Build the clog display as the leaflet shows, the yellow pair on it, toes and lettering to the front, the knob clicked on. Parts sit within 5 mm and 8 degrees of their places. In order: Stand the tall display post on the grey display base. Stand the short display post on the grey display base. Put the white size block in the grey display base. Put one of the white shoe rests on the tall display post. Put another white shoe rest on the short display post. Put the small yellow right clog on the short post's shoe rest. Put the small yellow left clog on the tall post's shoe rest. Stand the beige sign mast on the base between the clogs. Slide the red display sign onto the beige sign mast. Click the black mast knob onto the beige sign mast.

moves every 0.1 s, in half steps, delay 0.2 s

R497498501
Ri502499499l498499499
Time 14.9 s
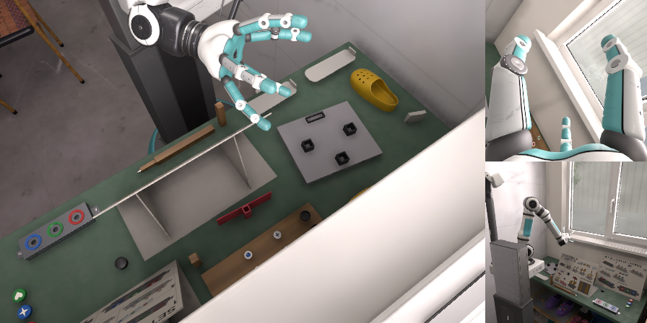C563 R511610342590507457457503410158t500410647i585472647m553573647r447573647l415472647e445526432

Ri510497495l490497495
R500500500i519494489l481494489
Ri518494489l482494489
Ri516495489l484495489
Ri511496491l489496491
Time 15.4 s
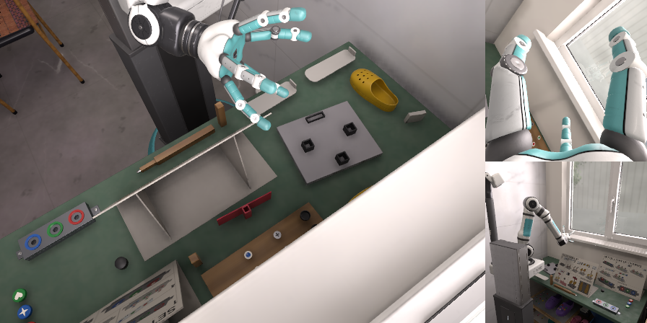C563 R511610342590507457457503410158t500410647i598468640m553573647r447573647l402468640e445526432

Ri507498494l493498494
hold
hold
R494502504504496506500t500504500m498497500r502497500
R488508508511488515500t500507500m496494500r504494500
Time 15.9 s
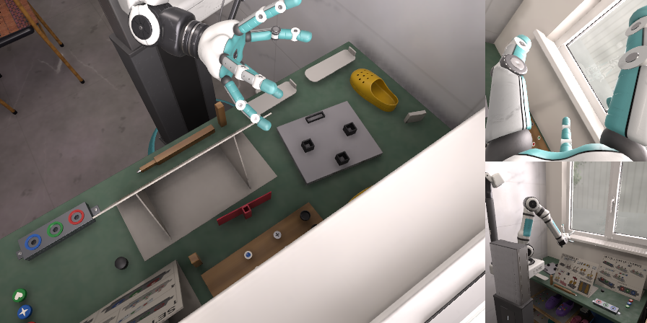C563 R511610342590507457457503410158t500410647i612464630m553573647r447573647l388464630e445526432

R482516519517482528500t500510500m494492500r506492500
R476526529521480540500t500510500m494492500r506492500
R469534537525480548500t500508500m494492500r506492500
R467536541524482554500t500506500m494492500r506492500
R466540545521484557500t500505500m494491500r506491500
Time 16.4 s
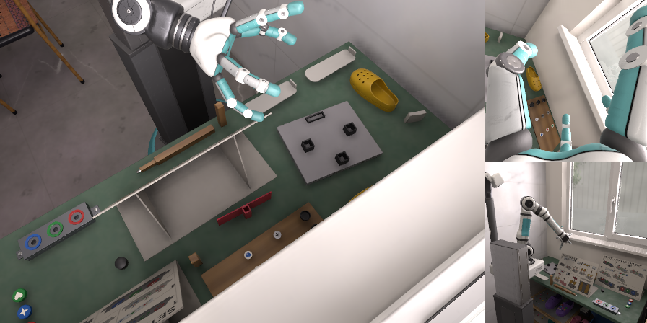C563 R507616348590534472468507406139t500423647i612464629m545563647r454563647l388464629e443525438

R466544549518484560500t500506500m494491500r506491500
R468548550515486561500t500507500m494491500r506491500
R471550549513486561500t500507500m493491500r507491500
R472556551511486562500t500508500m493491500r507491500
R473562550506484562500t500508500m493491500r507491500
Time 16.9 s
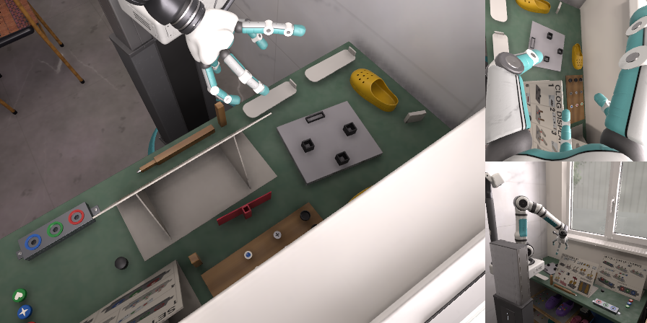C563 R497629361561579493477509403111t500433647i612464629m536550647r464550647l388464629e442525449

R475568550505482562500t500508500m493491500r507491500
R475574548503480561500t500508500m493491500r507491500
R475578548499476559500t500509500m493490500r507491500
R475580548498474557500t500510500m493490500r507490500
R472578545497472554500t500510500m493490500r507490500
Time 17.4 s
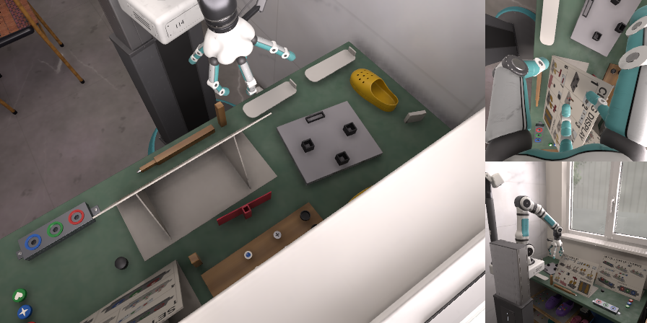C563 R489648375509600502490503401080t500445647i612464629m526536647r474536647l388464629e444525446

R472576541496472550500t500510499m497495499r503495499
R475564533495474541500t500511499m497496499r503496499
R478546524496480528500t500511500
R484526515496488516500t500502499m498497499r502497499
R491510507500494506500t500511495i496501503m492490495r508489495l504501503
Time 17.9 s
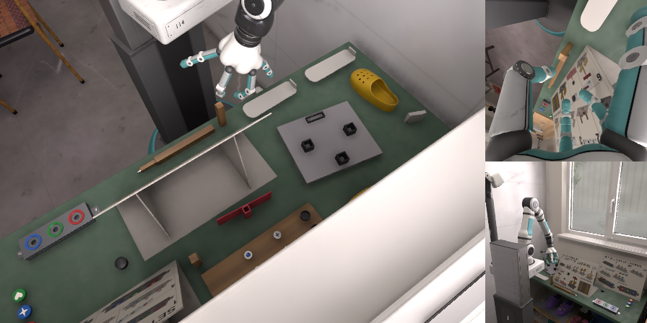C563 R482668385464593495515500401052t500462646i612464629m519526646r481526646l388464629e458528432

Rt500502500i501500500m500500501r500500501l499500500
Rm502503502r498503502
Rt500499503
Rt500507497i498500502m497495497r504495497l502500502
Rt500502500i499500500m501501500r499501500l501500500
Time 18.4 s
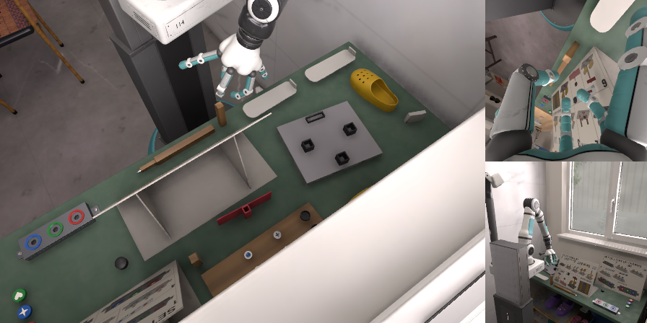C563 R480670387460591493519500402045t500467646i613464629m517524646r483524646l387464629e463529430

R496498500
Rt500497502i501500499l499500499
Ri502499498l498499498
hold
Ri504499496l496499496
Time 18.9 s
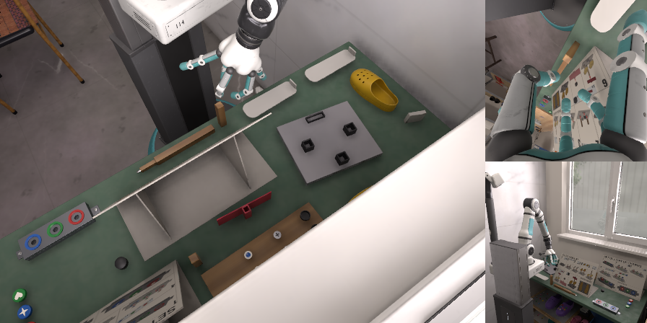C563 R480670387460591493519500402045t500469646i610464632m518525646r482525646l390464632e462529430

R498500499
R498510499e500512500
R498526499e499528502
R497538501e499540502
R497540501e499542502
R497534501e497536501
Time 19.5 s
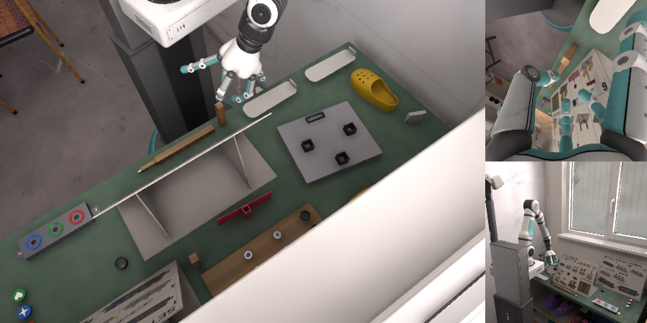C563 R480674387460591493519500402046t500469647i611464631m518525647r482525647l389464631e463532430

R496518499e497520501
hold
R498498499
hold
hold
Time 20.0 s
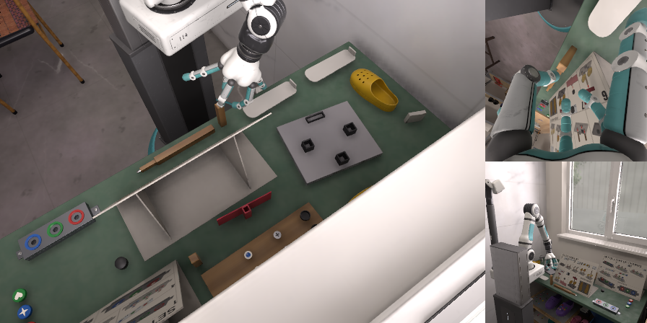C563 R480680387460591493519500402046t500469647i611464631m518525647r482525647l389464631e462539430

R483518504508500495500
R471540508519500490500
R465552508521500489500
R465556508521500489500
R471554508514500492500
R479544505
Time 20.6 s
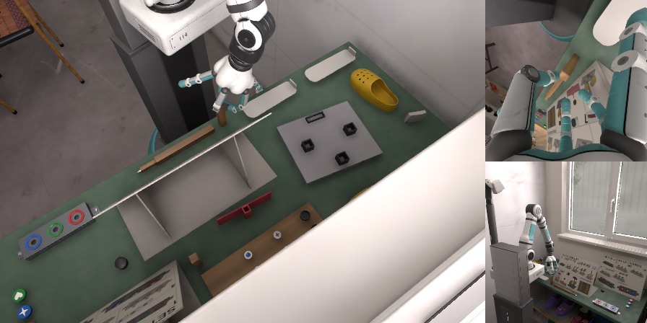C563 R476687388465594503519510402046t500469647i611464631m518525647r482525647l389464631e463541425

R488524504
hold
hold
Rt500502500i502499498m499499500r501499500l498499498
Rt500505500m497496500r503496500
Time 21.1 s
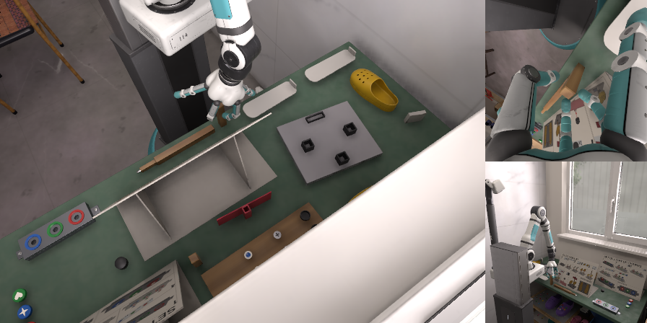C563 R471697390468594508519515403046t500469647i611464631m518525647r482525647l389464631e466544417

Rt500505500
Rt500505500m497496500r503496500
Rt500505500m497496500r503496500
Rt500505500m497496500r503496500
Rt500505500m497496500r503496500
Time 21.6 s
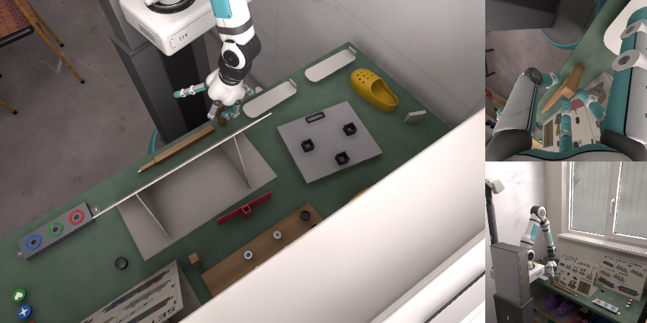C563 R471697390468594508519515403036t500474647i611464631m515521647r484521647l389464631e466544417

Rt500505500m497496500r503496500
Rt500505500m497496500r503496500
Rt500505500m497495500r503496500
Rt500501500m499499500r503495500
Rr503495499
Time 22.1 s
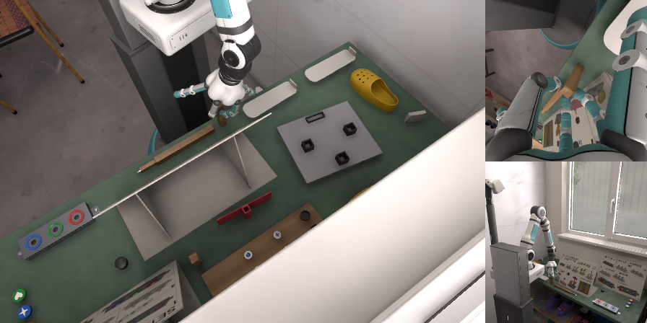C563 R471697390468594508519515403022t500482647i611464631m512516647r489516647l389464631e466544417

Rt500500499r504495500
Rr504496500
Rt500503499m498497499r501499499
Rt500505498i499500500m497495498r501499498l501500500
Ri498501502l502501502
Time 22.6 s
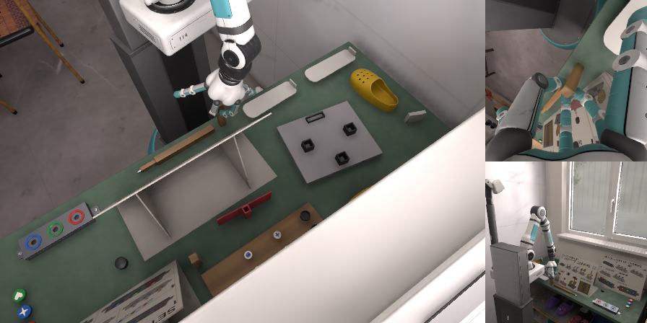C563 R471697390468594508519515403017t500482647i611464631m511516648r493510648l389464631e466544417

Ri498501502l503501502
Ri499500501l501500501
hold
Ri499500501l503501502
R500496500l501501501
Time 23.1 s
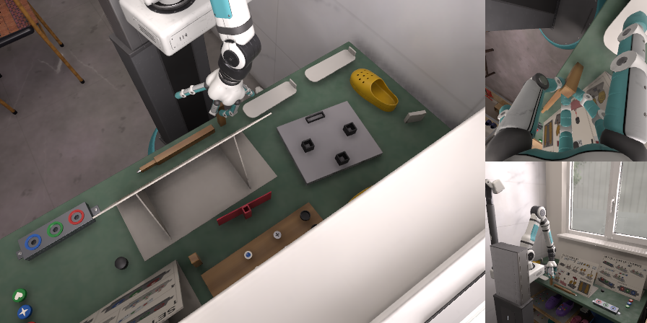C563 R471697390468594508519515403015t500483647i608465633m510515648r493509646l392465633e466544417

R508476501501496498500
R522456504501490498500m498495497l502501502
R551442511501476496500l502500501
R582440514503460493500l501500500
R601444515502448490500
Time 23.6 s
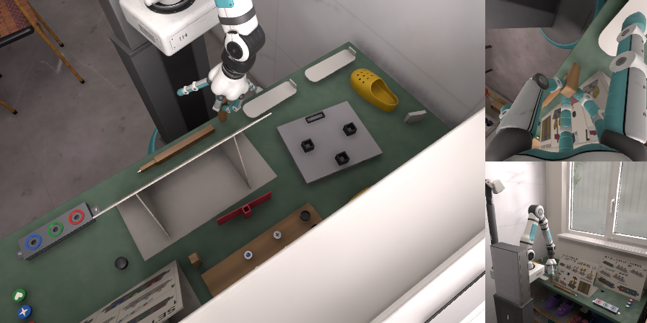C563 R475691390469595507525515404015t500484647i607465634m510515647r493509646l394466635e464542421

R606452512502442490500
R607462504501438492500
R608474496500436494500
R606486484500436496500
R603496470499436497500
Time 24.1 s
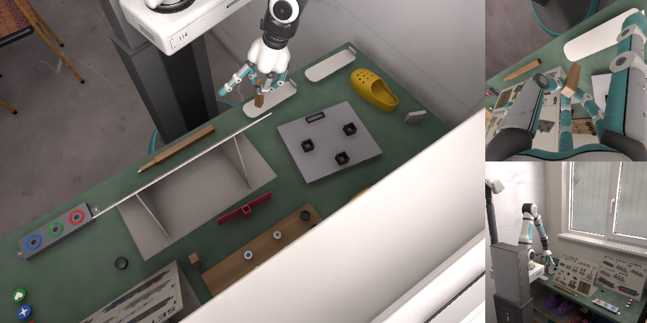C563 R504678392476597493571512430015t500484647i607465634m511515647r493509646l398467639e464539433

R596508449496438500500
R584518429496440500500
R564524415495444502500
R543524407495452502500
R523518421496466500500
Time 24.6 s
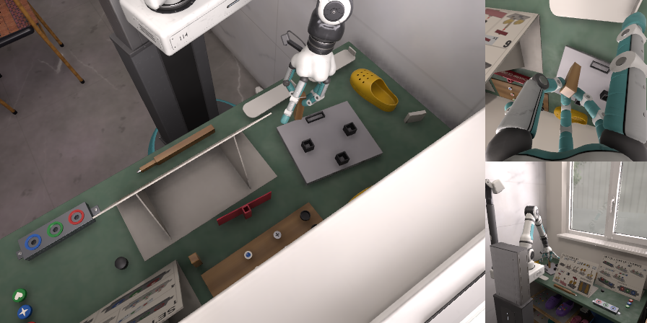C563 R531679379484596479597512481015t500484647i607465634m511515647r493509646l398467639e478545428

R509512443496480500500
R501504470496490500500
R497500490
hold
hold
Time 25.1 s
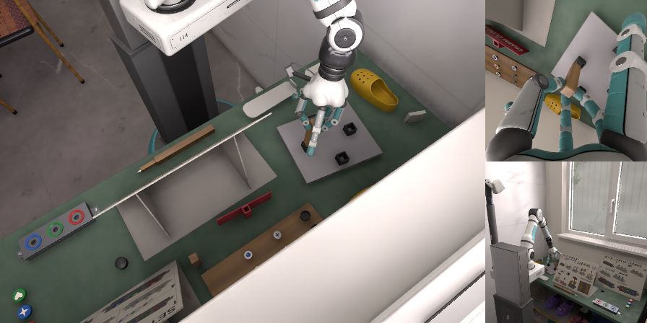C563 R536683364488595472599514504015t500484647i607465634m511515647r493509646l398467639e484551420

R494504498508504495500
R493508495518508492500
R493508495513506494500
R496506499
R497506503
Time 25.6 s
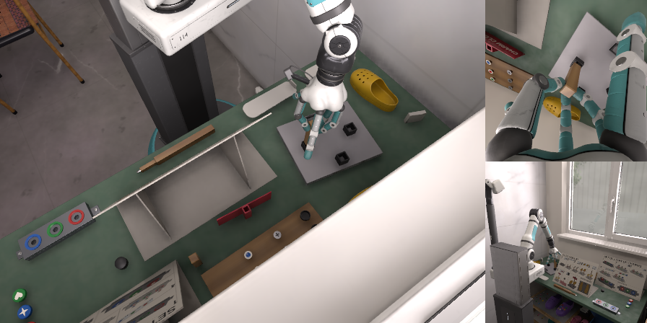C563 R536685363490597480599510501015t500484647i607465634m511515647r493509646l398467639e484551418

R497508501
R498514499
R498518499
R496522500
R497520501
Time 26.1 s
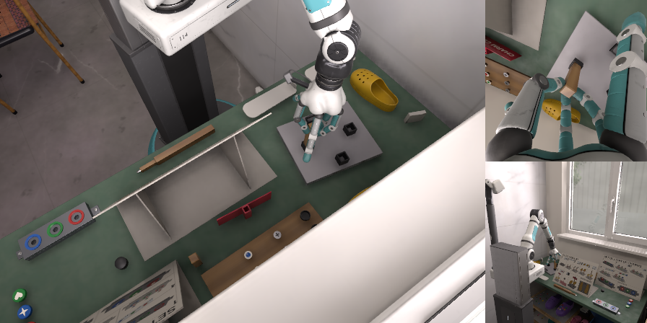C563 R536688363490598480599510501015t500484647i607465634m511515647r493509646l398467639e485552417

R497512501
hold
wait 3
Rt500502499m499497499l497499498
Rt500499500m500499500l499500500
Rm500501500r500501500
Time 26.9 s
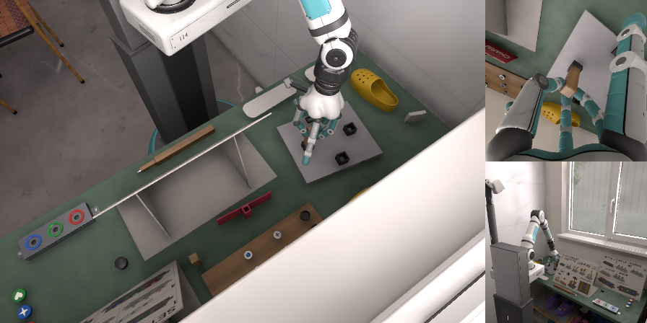C563 R536692363490598480599510501015t500484647i607465634m511515647r493509646l398467639e487554416

Rt500499500m500501500r499501500
Rt500499500m501501500r499502500l501500501
Rm501501500r499502500l501500500
Rt500495499m503504499r497505500
Rt500492499i503499498m505506499r493509500l494498495
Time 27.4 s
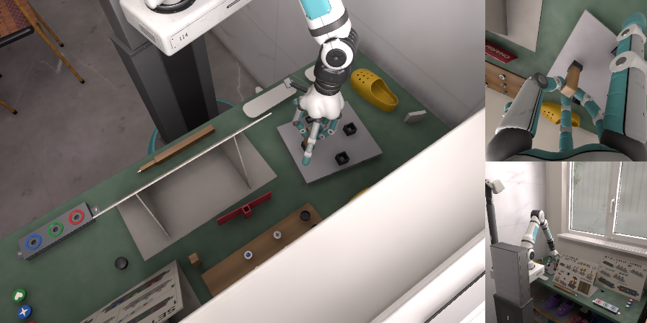C563 R536692363490598480599510501018t500482647i607465634m511516648r492510646l398467638e487554416

Rt500490500i504499496m506508500r492511501l491497493
Ri504499496m504505500l491497493
Rm502502500l494498495
Rt500499500i503499498l496499496
Rr499501500
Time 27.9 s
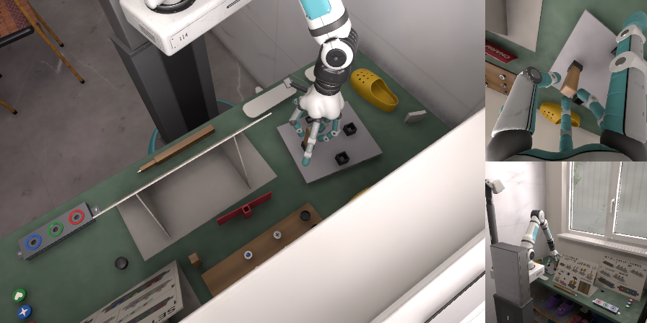C563 R536692363490598480599510501039t500472646i608465633m517524647r485521646l392465633e487554416

Ri504499496
Ri503499497
hold
hold
R499472504501502498500t500498500m501501500r499502500
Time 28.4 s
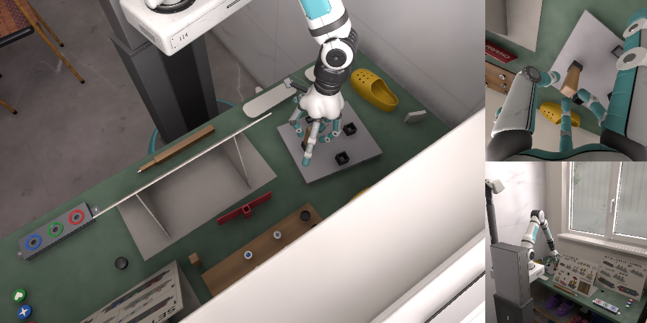C563 R536692363490598480599510501042t500471646i611464630m517524647r483523647l388464629e487554416

R500444504500508496500
R493418489496524483500
R482406470492538471500m500501500
R473408458491544462500
R472420455493546457500
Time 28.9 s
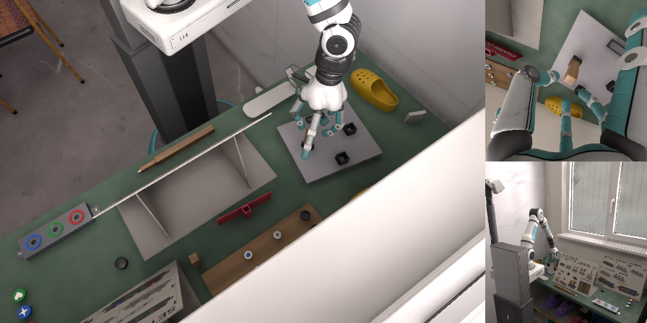C563 R536681363494598480600504493045t500469646i612464630m518524647r482525647l388464629e481549420

R470428455497548456500
R466430453498550459500
R461434451503554465500
R457436450505556470500
R451440449509558476500
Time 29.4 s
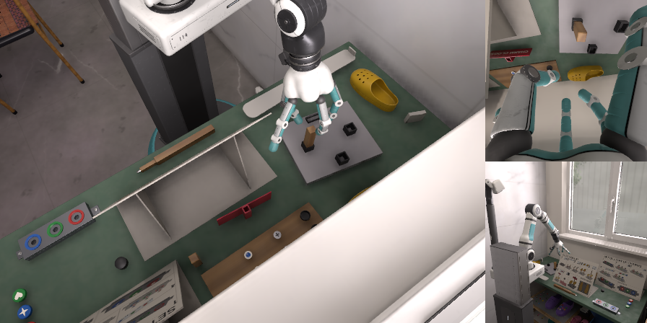C563 R529660351520594471581468452046t500469646i612464630m518525647r482525647l388464629e461539428

R446444450512560481500
R444450449511562483500
R441456448510562485500
R433464451510562485500
R430470452508562484500
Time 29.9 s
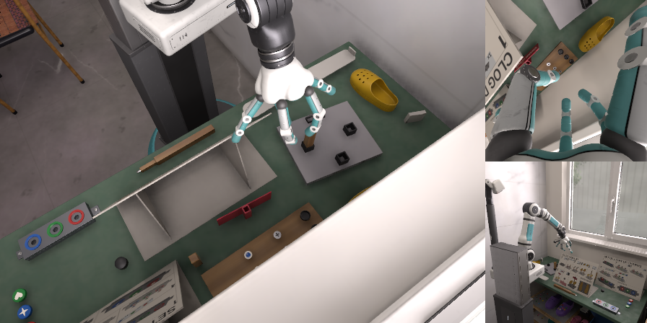C563 R517644337524591466534459415046t500469646i612464630m518525647r482525647l388464629e453537432

R426476453506562483500
R421484453506562483500
R416492456508562486500
R414498455507562488500
R408504455504564489500
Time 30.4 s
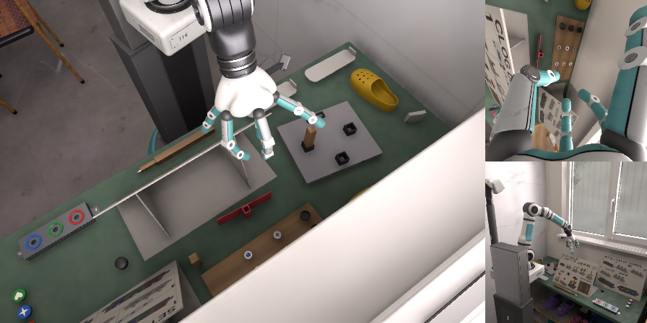C563 R497637323517591462474467409046t500469646i612464630m518525647r482525647l388464629e450537432

R404512455502564488500
R402516454501558485500
R403520457500552483500
R421520466497538484500
R445516475498524489500
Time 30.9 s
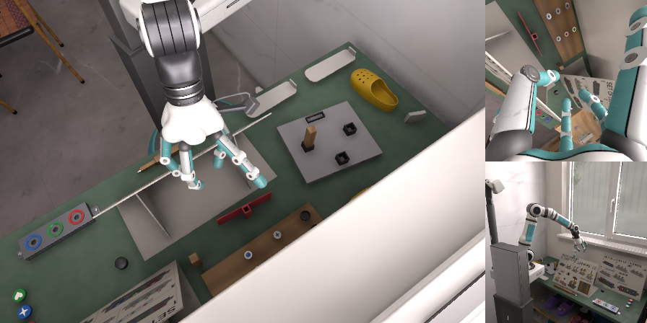C563 R472639310506591460425477438046t500469646i612464630m518525647r482525647l388464629e448538425

R473506488498512495500
R493500497
hold
hold
hold
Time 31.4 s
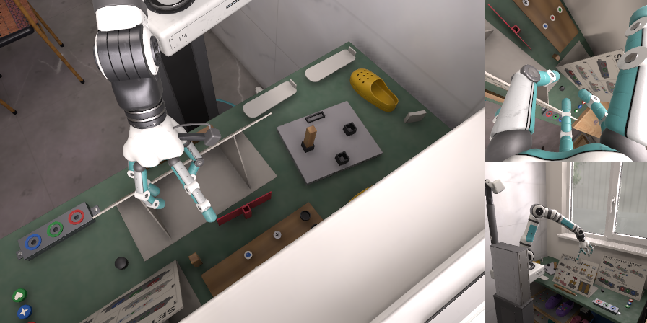C563 R460643304505590458412484456046t500469646i612464630m518525647r482525647l388464629e446539421

hold
hold
R500498504
hold
R499498502
hold
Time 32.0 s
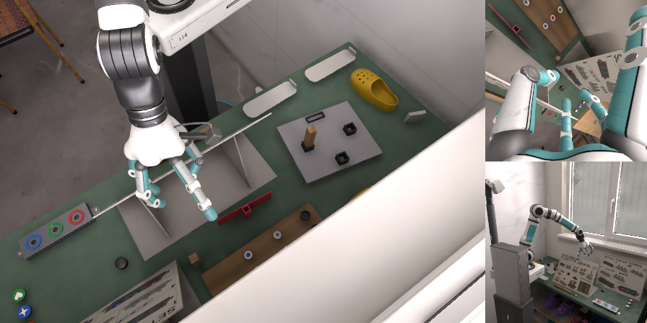C563 R460643305505590457412484456046t500469646i612464630m518525647r482525647l388464629e446539421

hold
R514480492503492508500
R530466482504482517500
R550474463507468526500
R560496448511460534500
R554524441514456537500
R539546446514452537500
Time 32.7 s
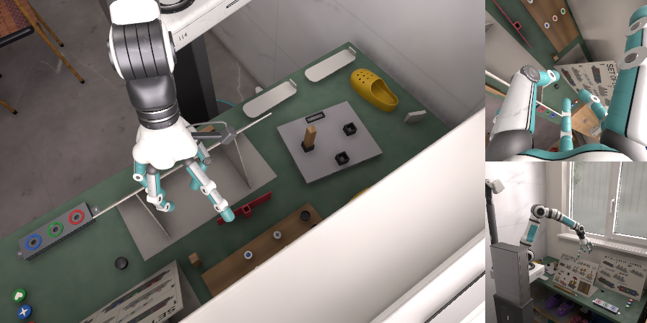C563 R466638300500592461421476444046t500469646i612464630m518525647r482525647l388464629e448541417

R521562456514452535500
R506568468517452534500
R495572479520452533500
R488574487522452532500
R481578493525454531500
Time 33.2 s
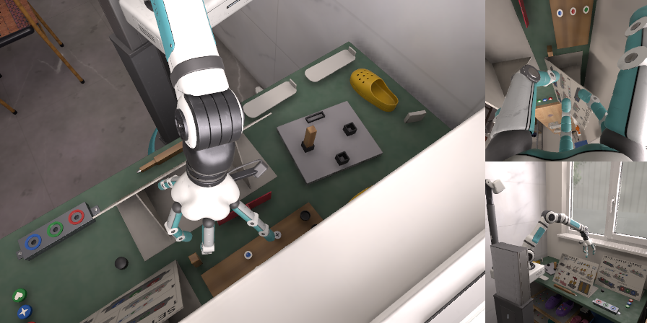C563 R475651287483594471464467413046t500469646i612464630m518525647r482525647l388464629e458554396

R475580497525454531500
R471580504525456529500
R469578508526460527500
R471564508522470521500
R478546509515480512500
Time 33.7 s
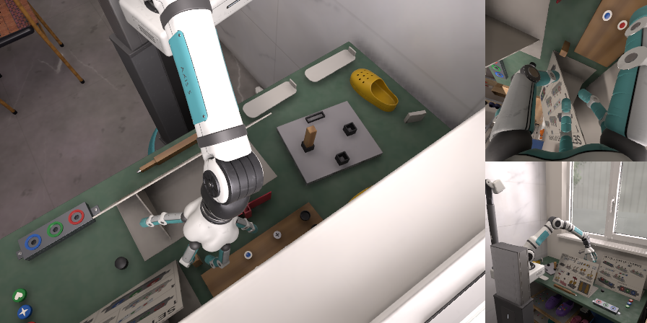C563 R469673285465592482514486402046t500469646i612464630m518525647r482525647l388464629e463567383

R486522508507492505500
R494506504501498503500
hold
hold
hold
